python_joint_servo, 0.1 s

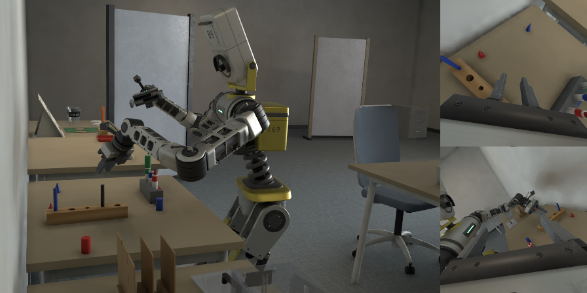R joints 18 61 9 105 -34 80 -37, 373 -251 363, 8 99 -7, 94 -10 -32, 110. L joints 61 39 -61 106 -119 64 14, 526 69 155, 46 -47 -75, -71 -70 0, 30. Torso joints 401. Base. Camera 447 1745 547, -19 -97 -18, -98 18 4
right.servo_j([0.313, 1.073, 0.163, 1.835, -0.599, 1.391, -0.640])
right.gripper.move(0.110)
left.servo_j([1.067, 0.679, -1.068, 1.841, -2.072, 1.125, 0.244])
left.gripper.move(0.030)
torso.move(0.401)
base.move(0.000, 0.000, 0.000)

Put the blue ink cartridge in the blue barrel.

left.servo_j([1.084, 0.673, -1.047, 1.697, -2.059, 1.092, 0.193])
